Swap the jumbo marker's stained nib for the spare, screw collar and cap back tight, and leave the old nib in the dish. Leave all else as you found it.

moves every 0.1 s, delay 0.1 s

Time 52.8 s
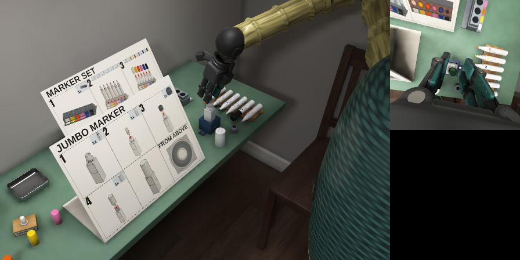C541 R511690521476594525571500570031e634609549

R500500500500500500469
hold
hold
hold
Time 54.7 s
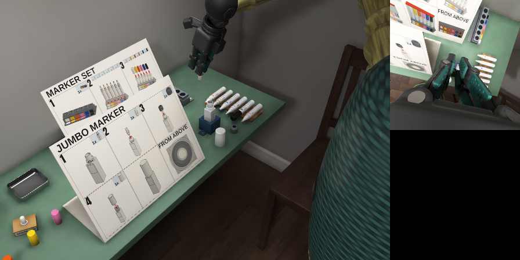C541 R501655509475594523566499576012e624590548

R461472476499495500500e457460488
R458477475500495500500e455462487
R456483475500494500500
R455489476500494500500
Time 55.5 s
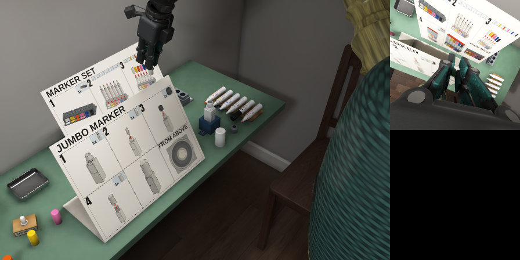C541 R464639489473595517552499585012e583561535

R452509479500494501500e454497482
R452512480500494501500e454501482
R452515480500494502500e455505482
R453518482500494502500e457508482
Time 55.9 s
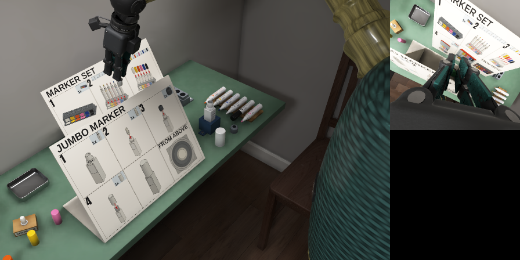C541 R443643480472595515545499589012e561559527

R454519483500494501500e458510481
R455521482500494501500e459513481
R455523483500495502500e459516480
R456525484500495502500e461518480
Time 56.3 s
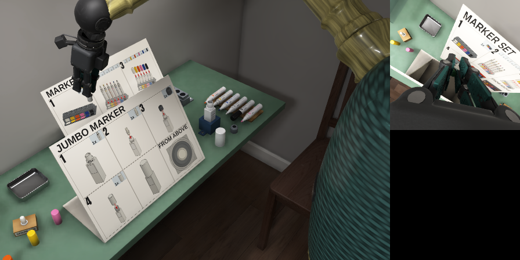C541 R422651472471595512537500593012e542563519

R457526484501494501500e462520479
R458527485501494501500e463523479
R458529485500495502500e465524478
R459531486500496502500e467526478
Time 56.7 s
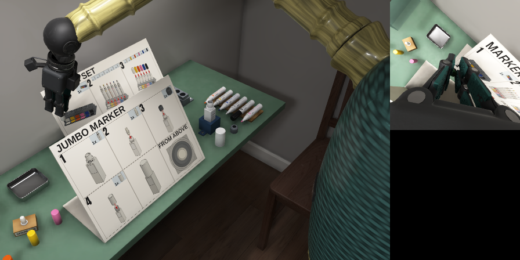C541 R403662464470595510529500596012e524571509

R460533487501496502500e467529477
R462534487501495502500e469529476
R463536487501495501500e471532475
R465538488500496501500e473534475
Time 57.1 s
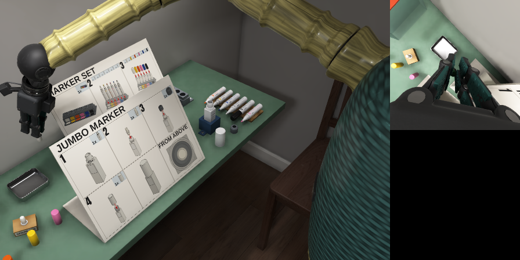C541 R385676458468594507522500598012e509584498

R469540490500497502500e475534476
R477540493501498502500e482533482
R485538495
R493532499501499501500
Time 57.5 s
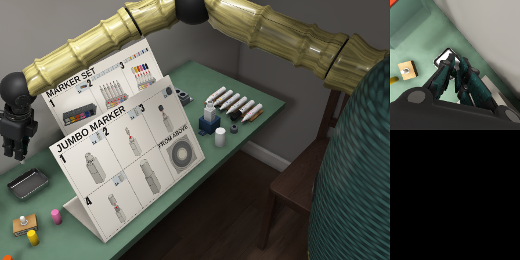C541 R372692452467594506517500598012e498599488

R498524502
R501513503
R501504502
hold
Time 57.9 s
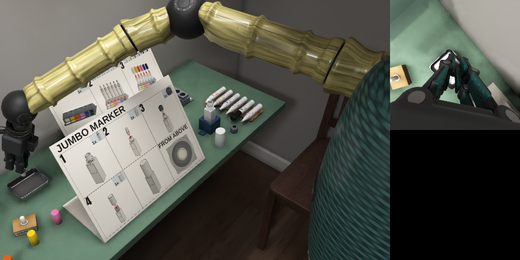C541 R370703452467594506516500599012e495605485

hold
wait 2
R501500500
R501500500
hold
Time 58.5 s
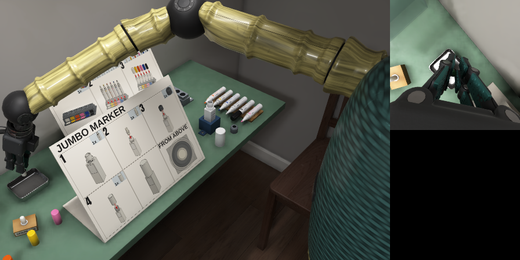C541 R370703452467594506517500599012e496605485

R500500500
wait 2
R501509499
R502518498e499512500
R501523498
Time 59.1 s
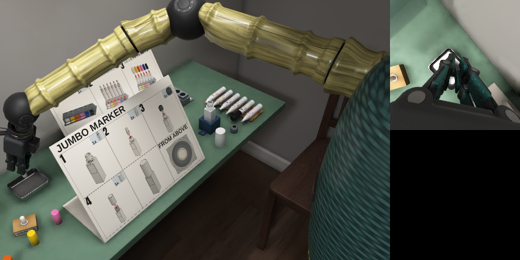C541 R370706452467594506516500599012e495606485

R500521499
R500515499
R501509500
R501505500
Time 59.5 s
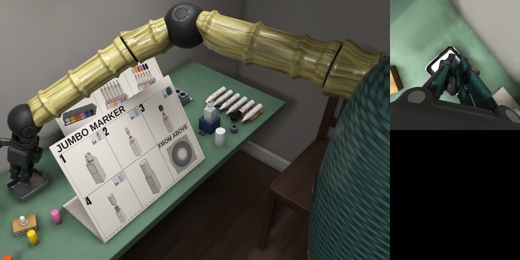C541 R370714451467594506516500599012e494611484

hold
hold
hold
R500500500500500500520
hold
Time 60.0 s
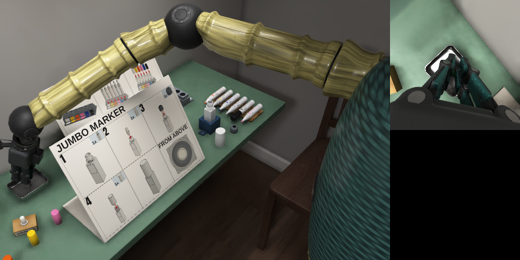C541 R371715451466594506517500599012e494612484

hold
hold
R501497500
R500488500
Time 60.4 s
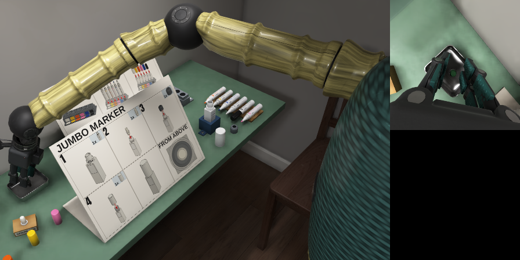C541 R371715451467594506517500599032e494612484

R500477499500501500500
R501465495500508500500e502479500
R503458490500515499500
R506462479500522498500
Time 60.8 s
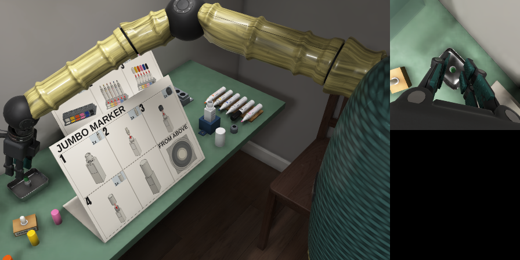C541 R371703450467594509525500597032e495606484

R509471467500527499500
R512484457501531500500e487477462
R514494452502533501500e485485456
R514504451503532502500e484492452
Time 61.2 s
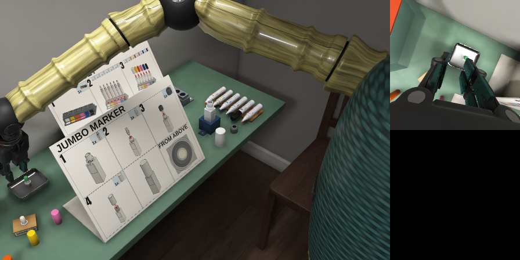C541 R375693435474594521562500579032e492593473

R513511453503529502500e485499452
R511517463502522502500e488506462
R507519476502514502500e491510473
R503520490501507501500e494512485
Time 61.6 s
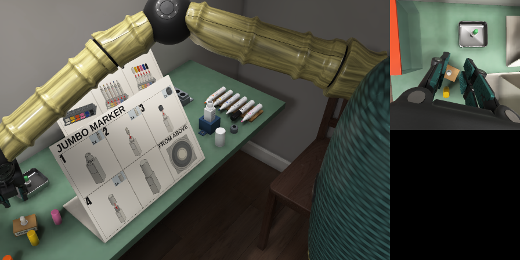C541 R380698418481592533587500550032e485592455

R501519496e496513494
R500511499
R501504499
hold
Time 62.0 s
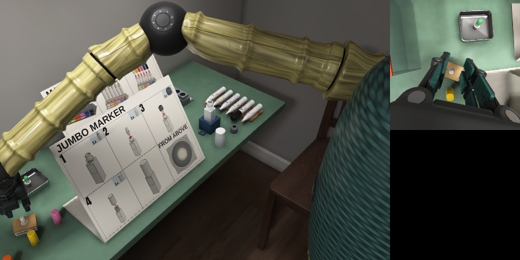C541 R381705416482592535589500546032e483597451

hold
R500506500
R500514500
R500518500
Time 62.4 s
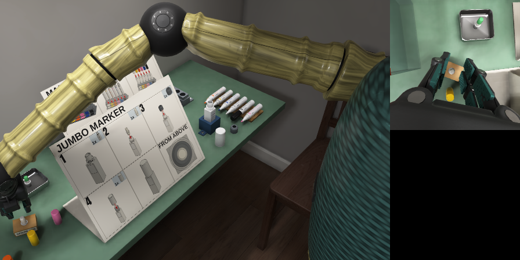C541 R381707416482592534589500546032e483597451

R500517500
R501513500
R501509500
R500504500
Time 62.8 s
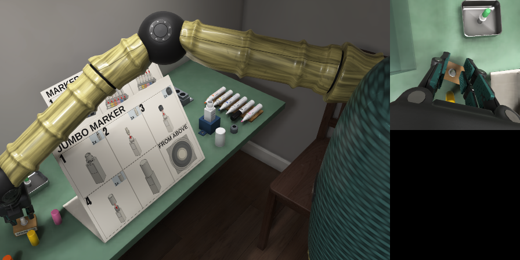C541 R381713416482592535589500546032e482601449

hold
hold
R500500500500500500468
hold
hold
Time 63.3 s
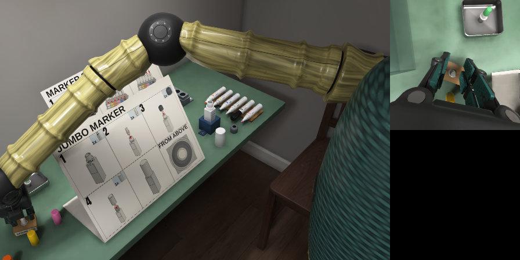C541 R381714416482592535589500546031e482602449

hold
hold
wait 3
R500490499
R500481499e502489503
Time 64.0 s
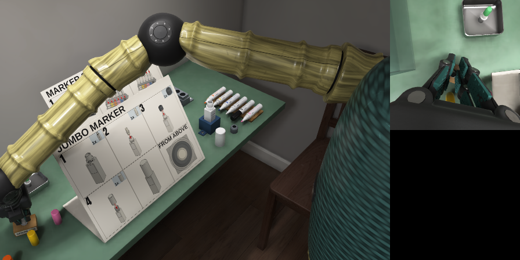C541 R381714416482592535589500546012e482602449

R500476500e503487505
R501477501e503487505
R501472502e505482506
R503467502e506478507
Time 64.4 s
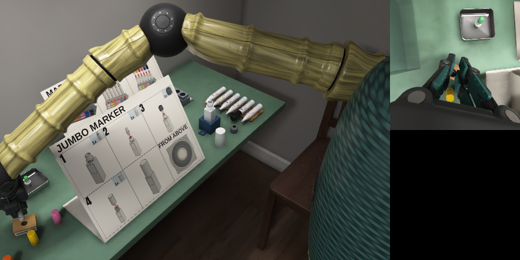C541 R381705416482592535589500546012e483597451

R506459503500499500500e509472511
R508452506e512467514
R511449509500499499500e514465515
R513449510500498499500e516465517
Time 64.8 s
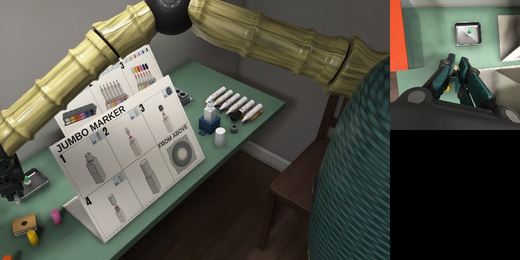C541 R383688418481592534588501547012e487584455

R514450512e518466519
R516451513500499499500e520467519
R519452515500498499500e522467521
R521453517e525468523
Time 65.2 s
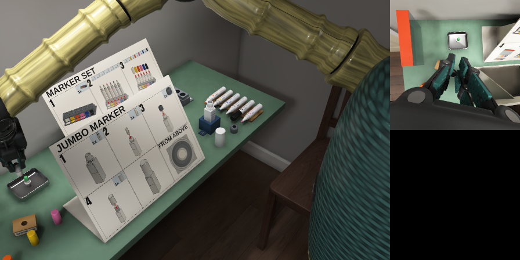C541 R389666423480592534587500550012e496569463

R523455519500499500500e527470524
R526459521500498499500e529472526
R528462524500498499500e531473528
R531464526500498499500e533475529
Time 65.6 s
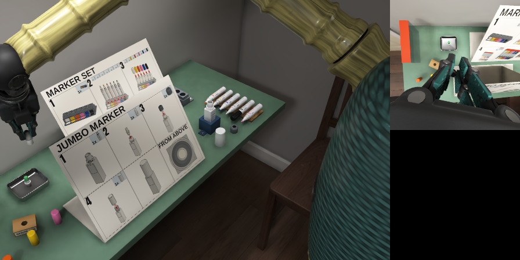C541 R399646431479592533585501553012e508555474

R533468527e535478530
R535472529500498499500e537481531
R537477531500498499500e539484533
R539481532500498499500e540488534
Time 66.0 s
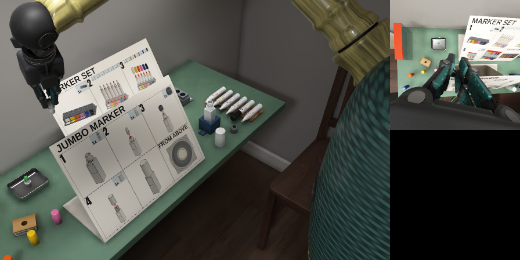C541 R414632442478592533583501555012e523545487

R540486533500498499500e541491534
R541490533500498499500e542494534
R542495534500498499500e543498534
R542499534e543502534
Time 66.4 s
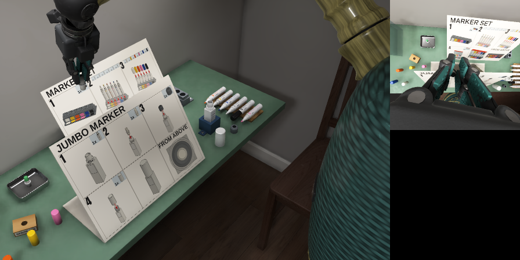C541 R431625456476592532581501558012e542541502

R542502534500498499500e543505533
R541506534500498498500e544508533
R541510534500498499500e543512531
R541513533500498499500e544515530
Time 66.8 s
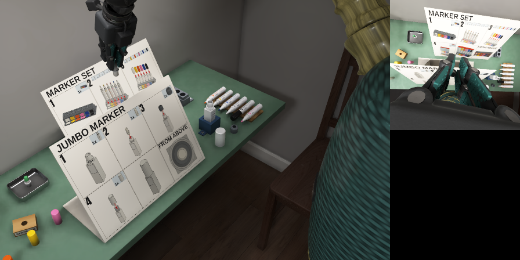C541 R450626471476592531579500561012e562543516

R540515533500498499500e544518529
R539517532500498499500e543521528
R538520531500498499500e543524527
R538523530e543527525
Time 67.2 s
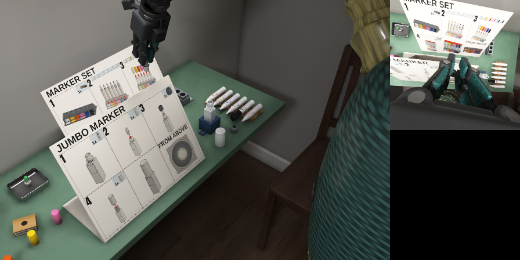C541 R467632485475592530577501564012e582551529

R537525530501499499500e542531524
R536527529501498500500
R534529527500498500500
R533531526500498499500
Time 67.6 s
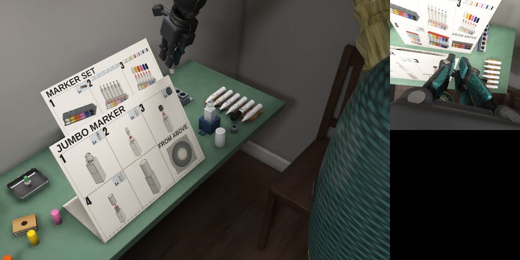C541 R484643499474592529575500566012e601564540

R532533525
R530536524501499500500e539547514
R529538522501498500500e539552512
R527540522
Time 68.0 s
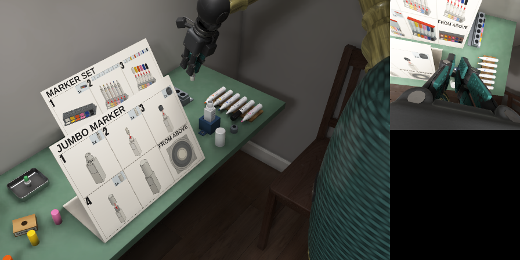C541 R498658510473592529573500568012e619583547

R524542519500499500500
R521541516500499500500
R515534511
R510524506501499499500
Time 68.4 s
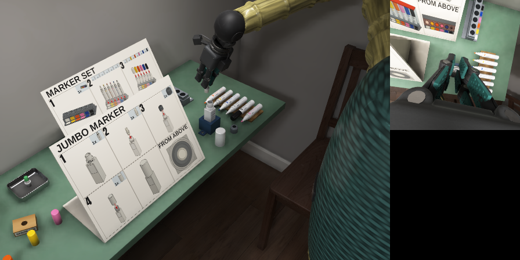C541 R509676519472592528572501569012e634605549

R504512502
R501504500500500500500
R500499499
hold
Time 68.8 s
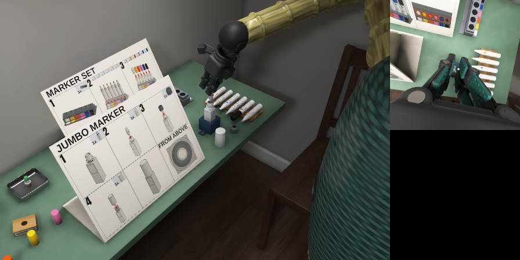C541 R511683521473592528571500570012e637609548

hold
hold
R499499498
hold
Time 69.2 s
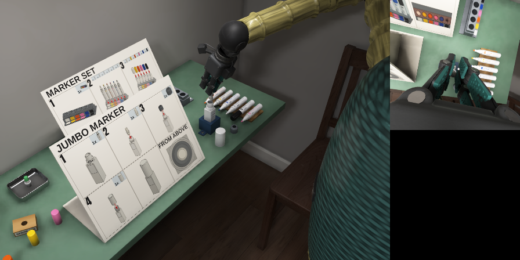C541 R511683521473592528571500570012e637610548

hold
hold
R499505500
R499509500
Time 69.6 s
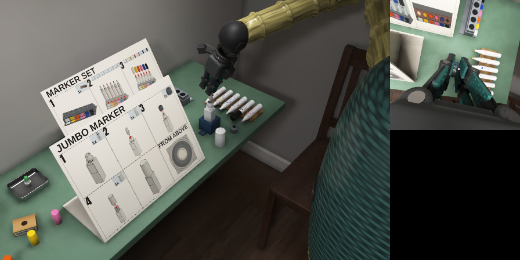C541 R511682520473592528571500570012e637609548

R500510500
R500509500
R500508500
R500508499
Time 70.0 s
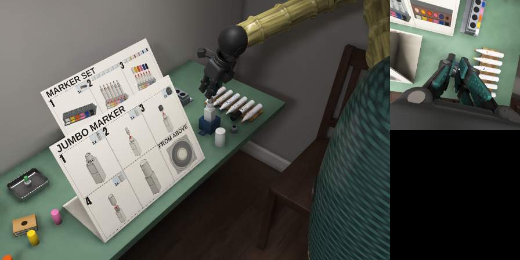C541 R511687521473592528571500570012e636608549

R500508499
R500507500
hold
hold
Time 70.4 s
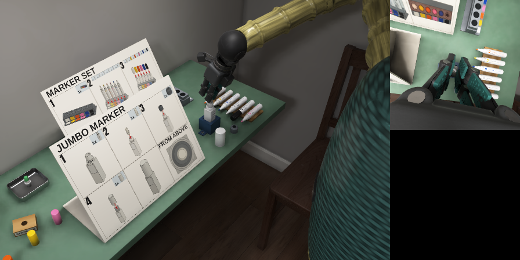C541 R511690521473592528571500570012e635608549

hold
R500502499500500500520
hold
hold
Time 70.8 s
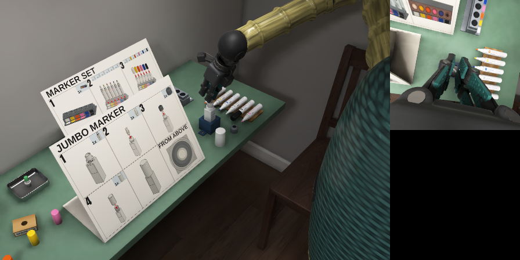C541 R511690521473592528571500570016e635608549

hold
R500493499
R500483499
R503479499498506501500
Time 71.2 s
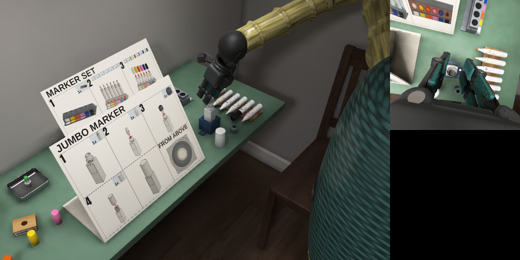C541 R511690521473592528571500570032e635608549

R508482498494515502500
R514490496490526504503
R519498494487536506500
R521505494485542506504
